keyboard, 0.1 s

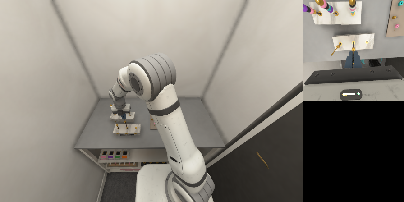R -196 584 441, -1 100 0, 100 0 3, 3. Base. Camera 1617, 0 69 72, 100 0 0

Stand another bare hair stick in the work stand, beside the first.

> d1 f4 x3
